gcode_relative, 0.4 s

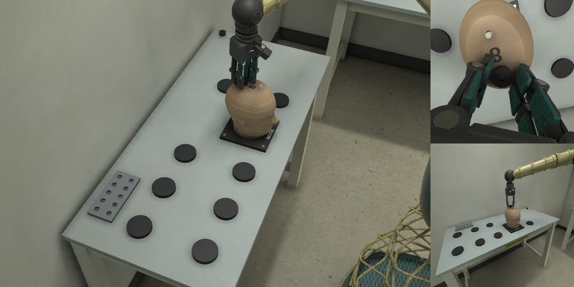R 750 -157 1016, 0 0 -100, 61 79 0, 34. Base. Camera 483 945 1932, 21 -65 -73, -95 -31 0

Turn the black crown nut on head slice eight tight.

G91 G1 X0.0 Y0.7 Z-0.4 A0.0 B-0.1 C44.6 S34.1
